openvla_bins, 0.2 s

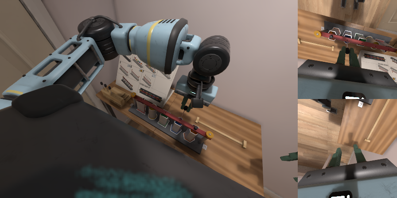R 406 194 281, 0 63 77, 6 -77 63, 38. L 146 32 395, 1 63 78, -83 -43 35, 13. Base. Head 28 51. Camera 551, 0 -63 -77

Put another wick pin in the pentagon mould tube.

128 128 128 128 128 128 89 128 133 135 128 128 128 16 128 128 128 128 128
